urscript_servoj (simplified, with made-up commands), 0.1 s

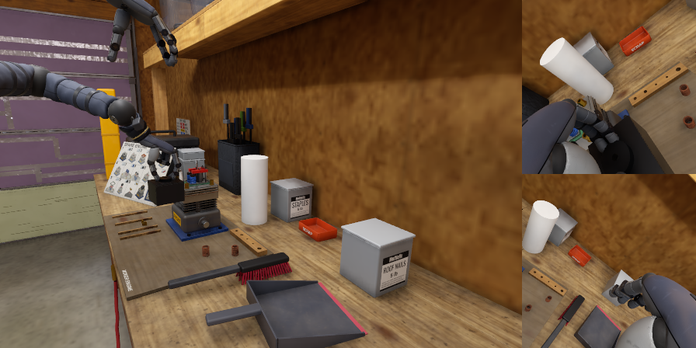R joints 126 8 -83 98 -90 97 -90, 435 73 574, 0 0 -100, 100 0 0, 96, tips 15 -12 123, 21 106 124, 4 106 125, -13 107 122, -28 104 102. L joints 98 67 -114 118 49 -56 70, 520 292 258, -1 0 -100, -100 -4 1, 31, tips 16 -24 124, 23 -70 125, 6 -68 125, -10 -41 57, -22 -41 51. Torso joints 891. Base. Camera 290 -642 482, 52 82 -23, 85 -53 1
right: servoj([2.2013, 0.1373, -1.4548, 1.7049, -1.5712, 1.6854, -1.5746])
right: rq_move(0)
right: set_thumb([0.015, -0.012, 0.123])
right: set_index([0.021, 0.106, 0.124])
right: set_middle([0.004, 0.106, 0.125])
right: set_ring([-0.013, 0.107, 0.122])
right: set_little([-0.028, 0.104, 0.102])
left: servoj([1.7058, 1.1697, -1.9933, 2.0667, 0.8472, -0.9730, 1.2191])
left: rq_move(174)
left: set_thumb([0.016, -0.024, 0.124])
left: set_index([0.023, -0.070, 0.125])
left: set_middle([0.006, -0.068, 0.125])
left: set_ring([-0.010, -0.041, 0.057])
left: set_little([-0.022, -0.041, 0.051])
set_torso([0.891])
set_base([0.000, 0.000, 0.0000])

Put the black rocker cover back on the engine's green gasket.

right: servoj([2.2002, 0.1378, -1.4556, 1.7069, -1.5720, 1.6846, -1.5733])
left: servoj([1.7840, 1.1813, -1.9464, 1.9660, 1.0290, -0.9739, 1.0211])
left: rq_move(212)
left: set_thumb([0.017, -0.043, 0.119])
left: set_index([0.022, -0.060, 0.123])
left: set_middle([0.006, -0.060, 0.122])
left: set_ring([-0.010, -0.042, 0.056])
left: set_little([-0.021, -0.042, 0.051])
set_base([0.000, 0.000, -0.0003])
